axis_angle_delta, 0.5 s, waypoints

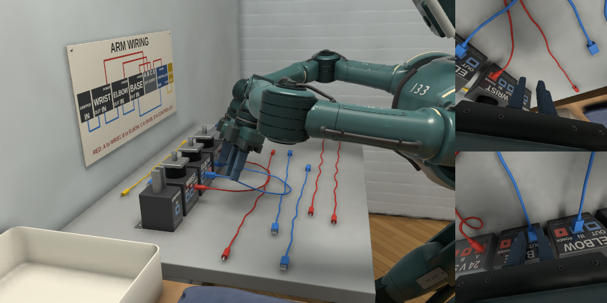R 594 -147 65, 35 1 -94, -1 100 1, 21. L 510 57 106, 28 22 -93, -62 79 0, 21. Base. Camera 263 921 483, 27 -90 -34, -96 -27 -3

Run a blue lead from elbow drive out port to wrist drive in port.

right position: -3.9 -4.8 2.0; rotation: -0.02 0.00 -1.00 16.4
left position: -3.1 1.6 -0.6; rotation: 0.00 0.05 1.00 12.5; gripper: 2.4
base: 0.0 0.0 0.0
